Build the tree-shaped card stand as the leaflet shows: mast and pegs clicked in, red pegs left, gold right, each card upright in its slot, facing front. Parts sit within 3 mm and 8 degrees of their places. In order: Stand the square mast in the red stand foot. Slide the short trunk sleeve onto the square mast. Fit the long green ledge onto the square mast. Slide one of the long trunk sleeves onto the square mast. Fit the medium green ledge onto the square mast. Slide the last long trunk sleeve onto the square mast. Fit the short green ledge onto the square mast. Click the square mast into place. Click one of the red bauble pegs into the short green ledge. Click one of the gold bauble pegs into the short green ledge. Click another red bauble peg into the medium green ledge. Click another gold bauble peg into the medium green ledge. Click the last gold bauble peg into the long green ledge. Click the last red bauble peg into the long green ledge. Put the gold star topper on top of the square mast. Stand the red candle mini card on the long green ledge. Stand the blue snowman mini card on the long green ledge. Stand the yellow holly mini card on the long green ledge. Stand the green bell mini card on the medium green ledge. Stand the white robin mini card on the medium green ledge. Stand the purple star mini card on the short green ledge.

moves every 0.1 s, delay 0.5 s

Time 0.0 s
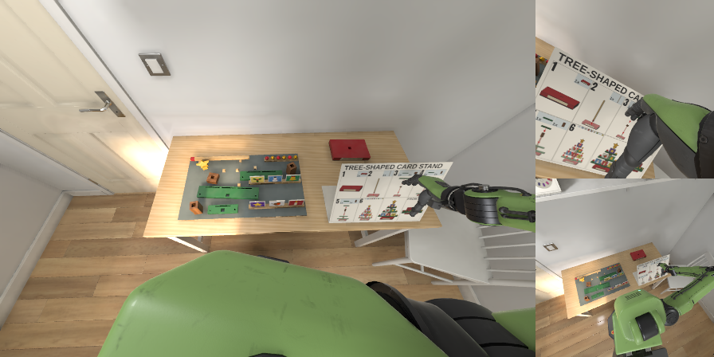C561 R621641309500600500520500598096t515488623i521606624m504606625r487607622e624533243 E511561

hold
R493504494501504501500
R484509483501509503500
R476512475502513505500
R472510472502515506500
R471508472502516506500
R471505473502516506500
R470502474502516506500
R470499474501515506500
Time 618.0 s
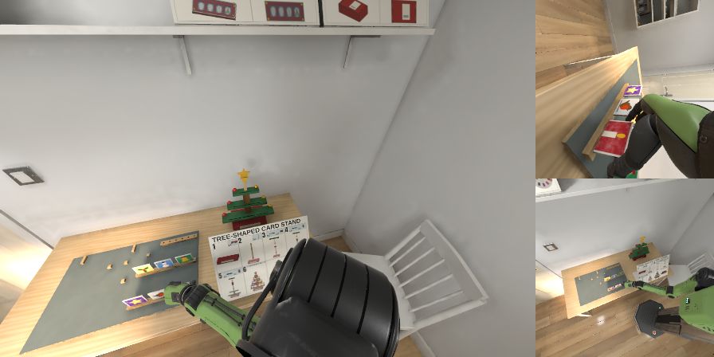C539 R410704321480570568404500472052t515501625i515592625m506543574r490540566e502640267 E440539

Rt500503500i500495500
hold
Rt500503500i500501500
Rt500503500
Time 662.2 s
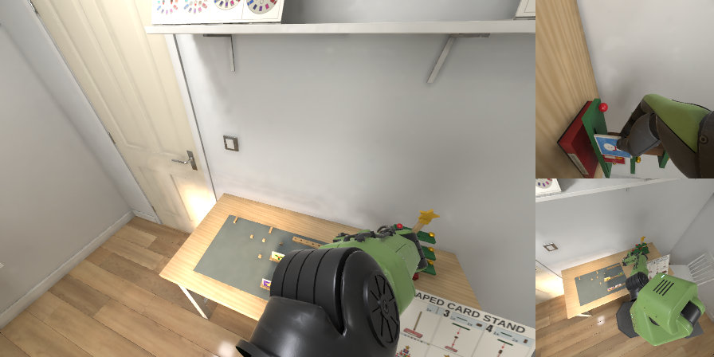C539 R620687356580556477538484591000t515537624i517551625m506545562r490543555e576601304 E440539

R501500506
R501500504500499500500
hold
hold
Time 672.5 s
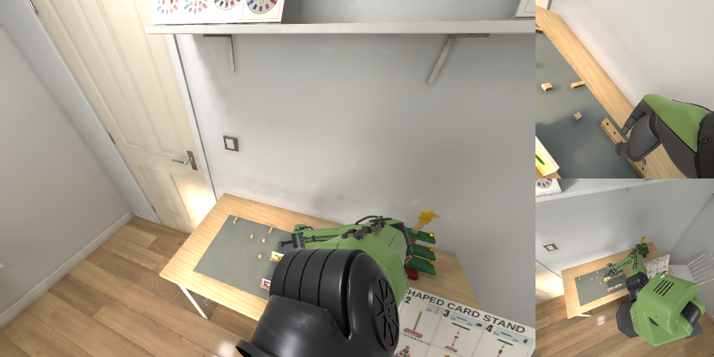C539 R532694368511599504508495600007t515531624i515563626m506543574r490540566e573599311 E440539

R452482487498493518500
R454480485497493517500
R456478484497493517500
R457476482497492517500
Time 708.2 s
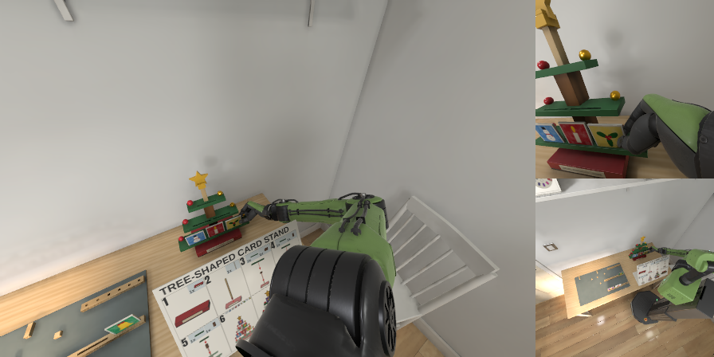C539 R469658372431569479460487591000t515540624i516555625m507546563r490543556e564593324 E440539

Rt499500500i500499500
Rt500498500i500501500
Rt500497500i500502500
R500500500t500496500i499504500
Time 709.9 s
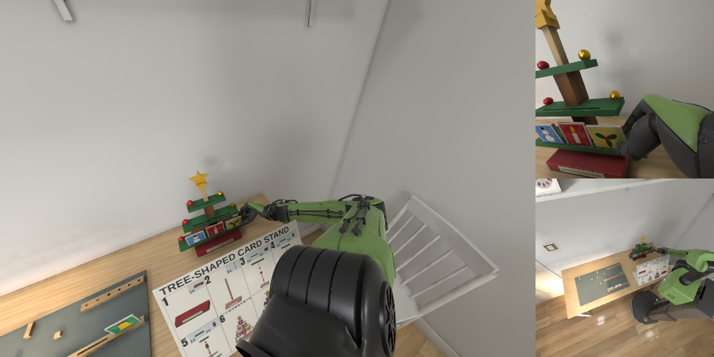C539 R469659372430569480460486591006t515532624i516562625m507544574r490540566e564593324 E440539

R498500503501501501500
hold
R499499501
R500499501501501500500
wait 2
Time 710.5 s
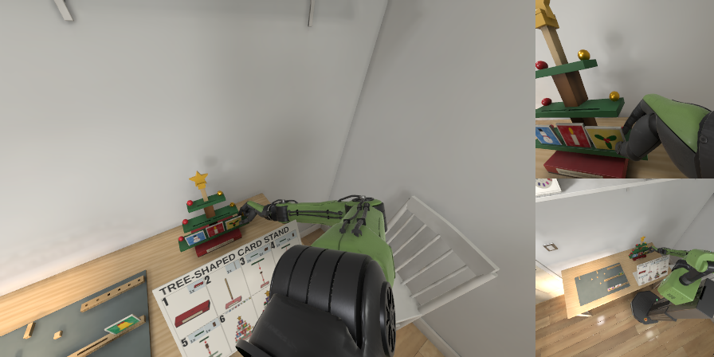C539 R469658373430569481461485591007t515532624i516562625m506544574r490541566e563594324 E440539

hold
R499500500
hold
hold
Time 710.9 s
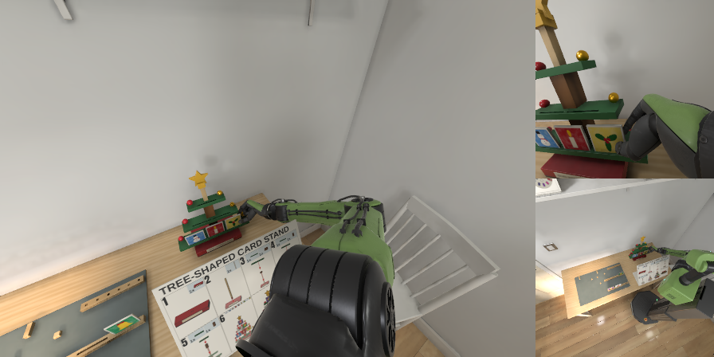C539 R468659374429568482462484591007t515532624i516562625m506544574r490541566e563595323 E440539

hold
R501500498499499500500
R502500497
R502500496499499499500
R502500496499499499500
R502500497499499499500
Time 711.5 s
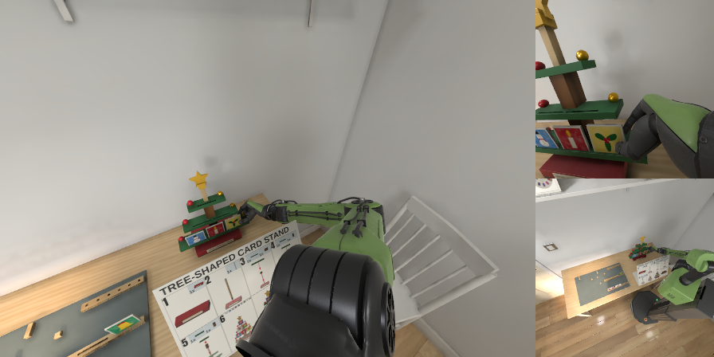C539 R468659374429568483462484591007t515532624i516562625m506544574r490541566e563595323 E440539

R501499497499499499500
R501499497
R501500498499499500500
hold
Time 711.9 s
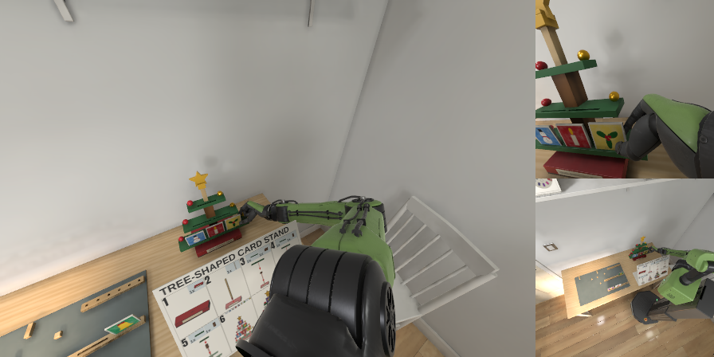C539 R469659373430568480461486591007t515532624i516562625m506544574r490541566e564594324 E440539

hold
hold
hold
R506496506498498499500
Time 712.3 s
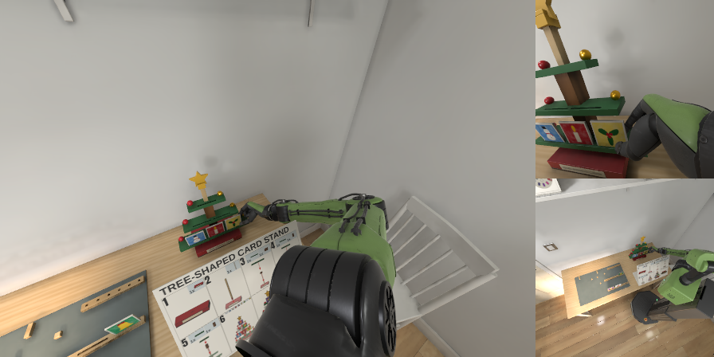C539 R469659372431569479460487591007t515532624i516562625m506544574r490541566e564592324 E440539

R513491513497496498500
R519486519496493498500
R521482522496492500500
R511472525501491501500
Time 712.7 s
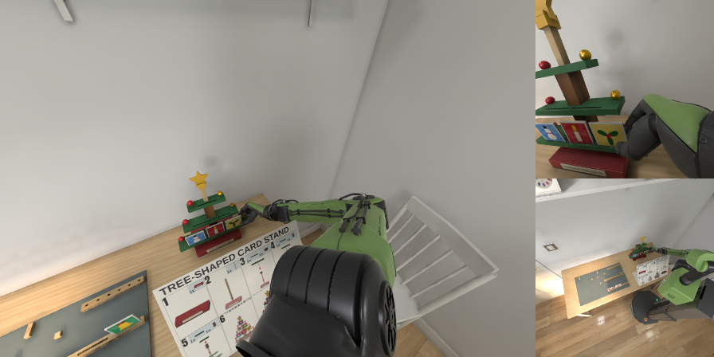C539 R470659371431569478459487591007t515532624i516562625m506544574r490541566e564592324 E440539

R498462526507490501500
R483458522512491500500
R472458517515493500500
R467459512517494501500
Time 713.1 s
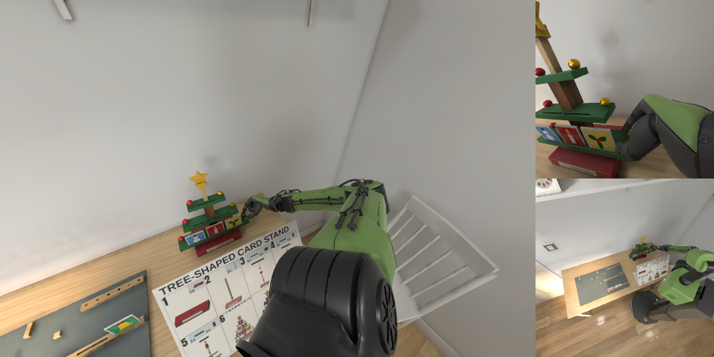C539 R477653379434568468451493587007t515532624i516562625m506544574r490541566e563581331 E440539

R466460509517495502500
R466460506518496502500
R466459503518497502500
R467458499518497502500
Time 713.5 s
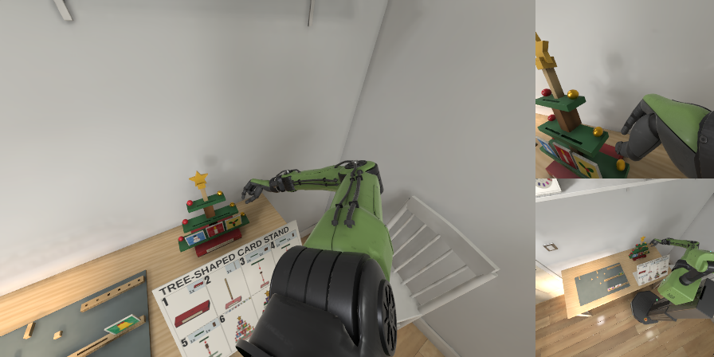C539 R471637388438573471440480578007t515532624i516562625m506544574r490541566e557571337 E440539

R468458495518497503500
R469457492518498504500
R471457489517499505500
R473456487517499506500
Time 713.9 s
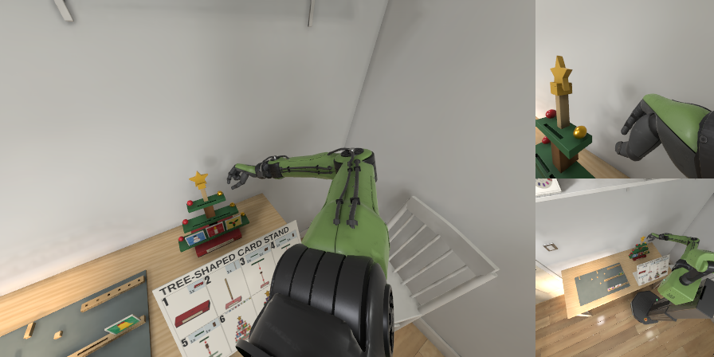C539 R457619392438577487436460565007t515532624i516562625m506544574r490541566e554565340 E440539

R476456485518499506500
R479454484518499506500
R481453483517499506500
R485453483517500506500
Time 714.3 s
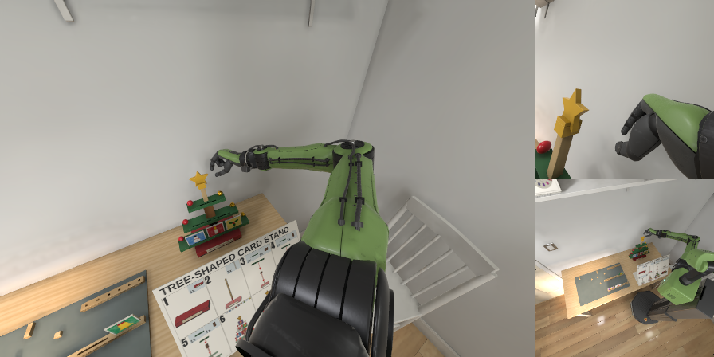C539 R443600390434575505436441550007t515532624i516562625m506544574r490541566e552562341 E440539

R488453483517500506500
R491456485516501505500
R495462487515501504500
R497477492
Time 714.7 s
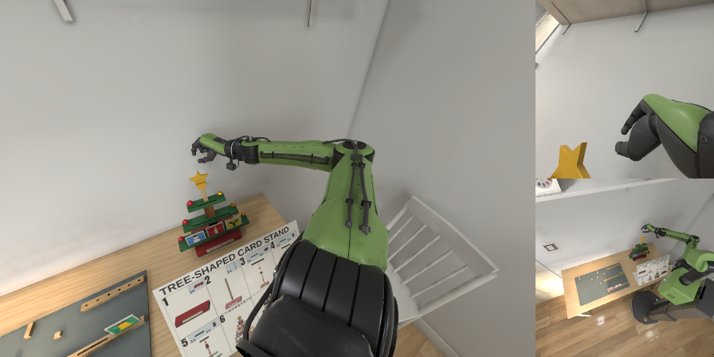C539 R434580384428566523441425531007t515532624i516562625m506544574r490541566e551562342 E440539

R499492497503500501500
hold
hold
hold
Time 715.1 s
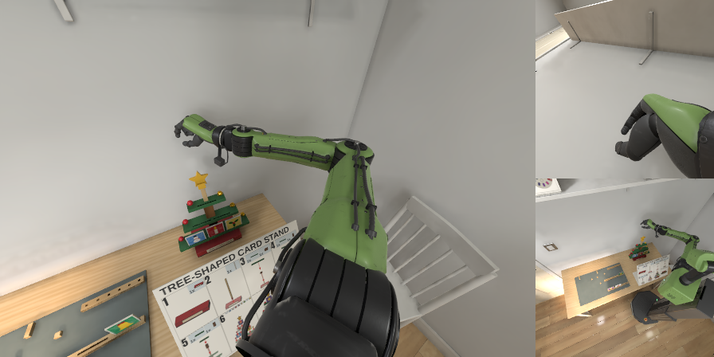C539 R430560378425553539447416513007t515532624i516562625m506544574r490541566e551561342 E440539

hold
hold
hold
hold
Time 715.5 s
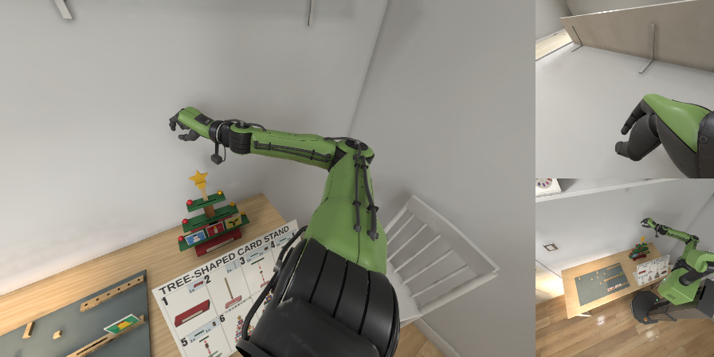C539 R430558377424552540448415510007t515532624i516562625m506544574r490541566e550562342 E440539

R499498499
R499494499
R500488499e500489500
R500482500e500482500
R500475500e500475500
R500473499e500473500
R499474499e500475500
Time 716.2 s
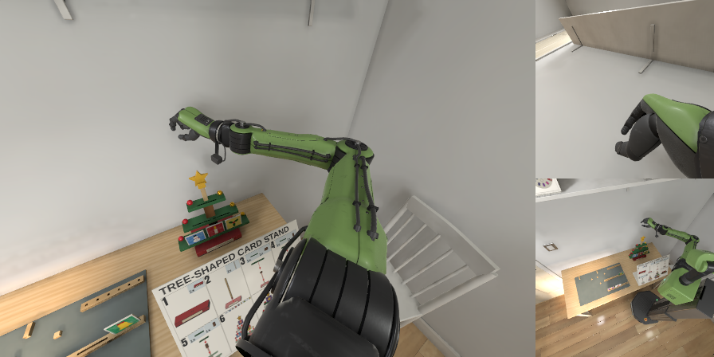C539 R429559377424552540448415510007t515532624i516562625m506544574r490541566e550563342 E440539

R499476500e500477500
R499477500e500477500
R499478500e500478500
R499478500e500478500
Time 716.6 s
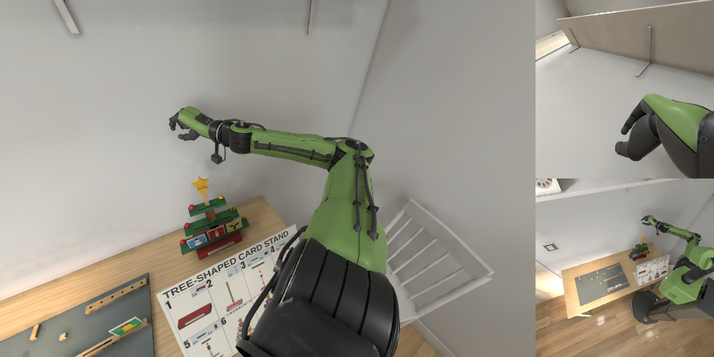C539 R430558377424552540448415510007t515532624i516562625m506544574r490541566e550560342 E440539

R499477500e500478500
R499477500e500478500
R499477500e500478500
R499477500e500478500
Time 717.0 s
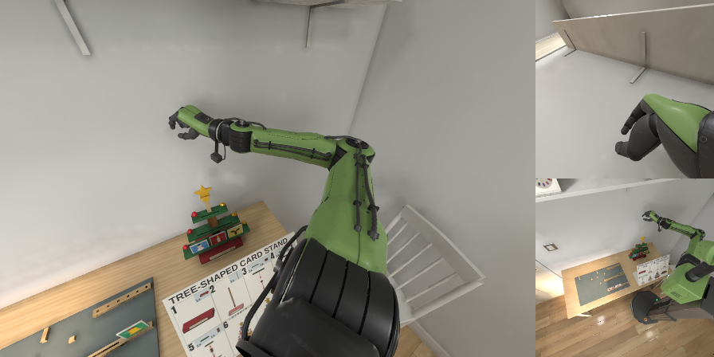C539 R430557377424552540448415510007t515532624i516562625m506544574r490541566e551560342 E440539

R499479500e500480500
R499484500e499484500
R499490500
Re500496500
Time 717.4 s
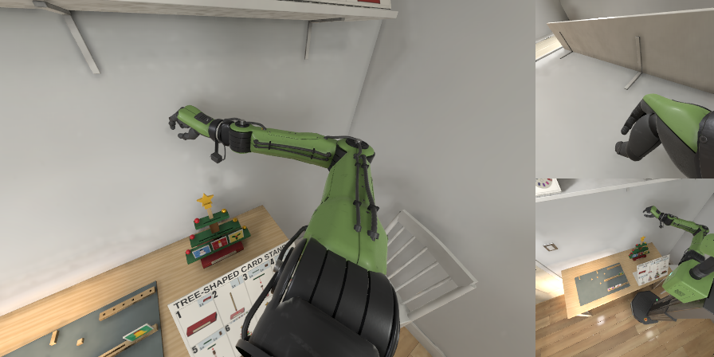C539 R430557377424552540448415510007t515532624i516562625m506544574r490541566e550560342 E440539

Re501499501
hold
hold
R500499499e500500500
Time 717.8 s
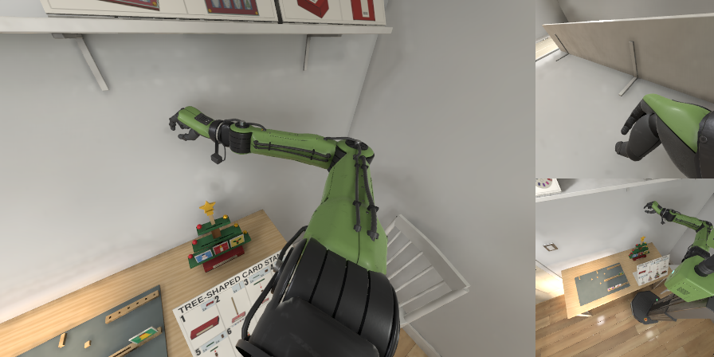C539 R429559377424552540448415510007t515532624i516562625m506544574r490541566e550563342 E440539

hold
hold
B500500501
B500500507
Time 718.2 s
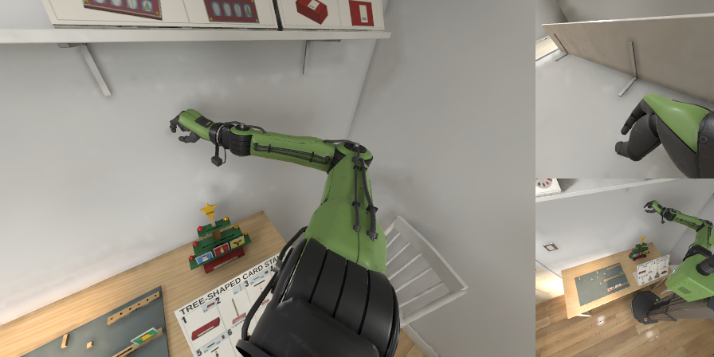C539 R429560377424552540448416511007t515532624i516562625m506544574r490541566e550563342 E440539

B499500516
B498500526
B497500536
R499500498 B496500545
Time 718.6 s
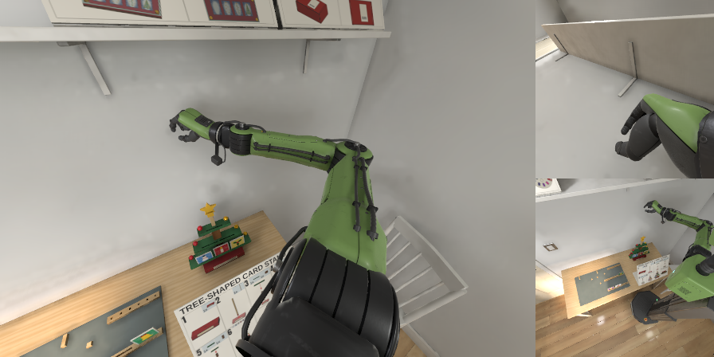C539 R429559377424552540448415510007t515532624i516562625m506544574r490541566e550563342 E440539

B496500553
B496500561
B495500567
B494500572
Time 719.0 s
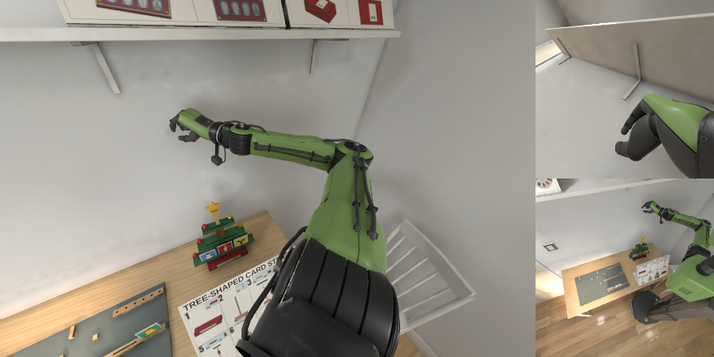C539 R429559377424552540448415510007t515532624i516562625m506544574r490541566e548563343 E440539

R499499499500499500500 B494500576
R500499498 B494500580
B494500581
B494499581
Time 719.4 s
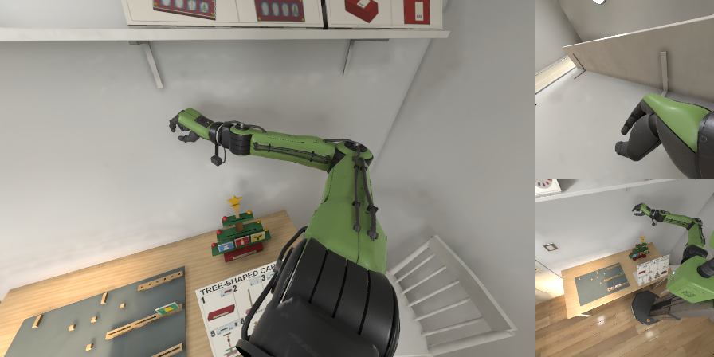C539 R429559377424552540448415511007t515532624i516562625m506544574r490541566e547563343 E440539

B494499581
B494499578
B495499575
B495499570
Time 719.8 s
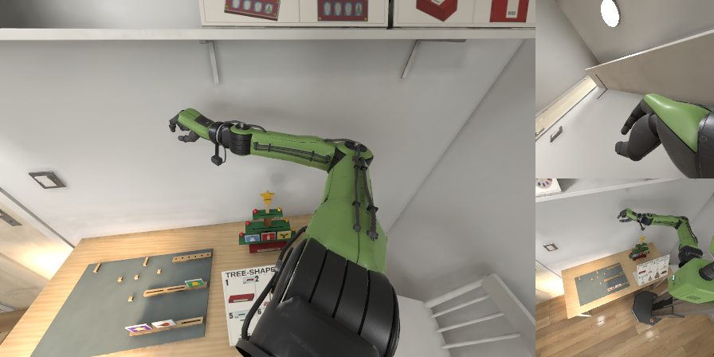C539 R429559377424552539448415510007t515532624i516562625m506544574r490541566e547563343 E440539

B495500564
B495500557
R501499500 B496500550
B497500542
